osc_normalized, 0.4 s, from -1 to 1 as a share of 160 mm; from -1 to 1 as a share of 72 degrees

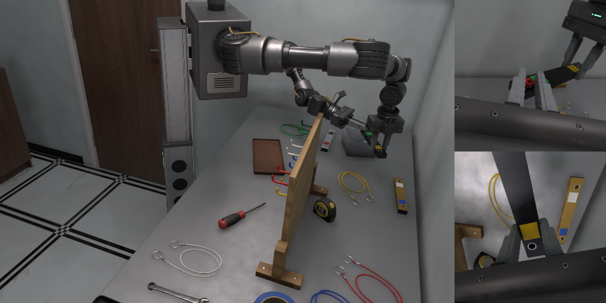R 573 -364 165, 0 -1 -100, 98 -22 0, 29. L 595 -231 182, 63 -77 -12, -77 -63 0, 15. Base. Camera -196 -1344 814, 19 84 -52, 98 -20 2

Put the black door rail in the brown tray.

[0.000, 0.000, 0.000, 0.000, 0.000, 0.000, 1.00, 0.003, 0.000, -0.007, 0.000, 0.000, 0.000, 0.53, 0.000, 0.000, 0.000]
